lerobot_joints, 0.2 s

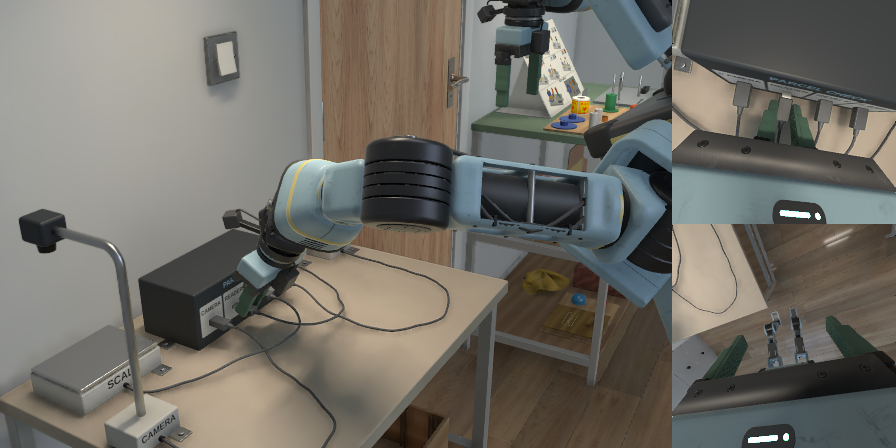R joints 155 26 -92 97 -55 100 -106, 423 -88 328, 0 0 -100, 0 -100 0, 110. L joints -35 127 42 93 80 -42 51, 632 410 50, 50 5 -86, 11 -99 0, 18. Torso joints 396. Base. Camera -157 1154 628, 58 -72 -38, -78 -62 -2
{"right_j1.pos": 154.8, "right_j2.pos": 25.6, "right_j3.pos": -91.7, "right_j4.pos": 96.6, "right_j5.pos": -54.7, "right_j6.pos": 99.9, "right_j7.pos": -106.2, "right_grip.pos": 100, "left_j1.pos": -35.4, "left_j2.pos": 126.5, "left_j3.pos": 41.8, "left_j4.pos": 92.5, "left_j5.pos": 80.4, "left_j6.pos": -41.5, "left_j7.pos": 51.0, "left_grip.pos": 16, "t1.pos": 396.3, "forward.pos": 0.0, "left.pos": 0.0, "turn_left.pos": 0.0}

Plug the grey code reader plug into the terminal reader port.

{"right_j1.pos": 154.7, "right_j2.pos": 25.5, "right_j3.pos": -91.8, "right_j4.pos": 96.4, "right_j5.pos": -54.7, "right_j6.pos": 99.9, "right_j7.pos": -106.3, "right_grip.pos": 100, "left_j1.pos": -36.5, "left_j2.pos": 127.8, "left_j3.pos": 42.3, "left_j4.pos": 90.1, "left_j5.pos": 82.0, "left_j6.pos": -40.9, "left_j7.pos": 49.4, "left_grip.pos": 0, "t1.pos": 396.3, "forward.pos": -0.1, "left.pos": 0.0, "turn_left.pos": 0.0}
